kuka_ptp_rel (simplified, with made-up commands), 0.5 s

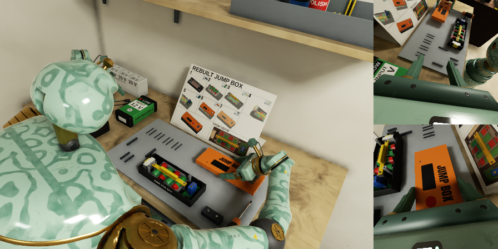R joints 72 27 -62 59 -95 89 -104, 596 -98 57, -8 77 -63, 99 11 0, 95. L joints 34 46 23 93 161 -150 -172, 454 401 201, 25 -77 -58, -95 -30 0, 54. Torso joints 286. Base. Camera -56 -440 804, 59 52 -61, 69 -72 5

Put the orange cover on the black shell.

R: PTP_REL {A1 -2.85, A2 1.01, A3 0.73, A4 22.18, A5 -4.43, A6 -9.18, A7 23.34}
R: GRIP(85.7)
L: PTP_REL {A1 0.05, A2 -0.02, A3 -0.05, A4 0.01, A5 -0.04, A6 0.01, A7 0.03}
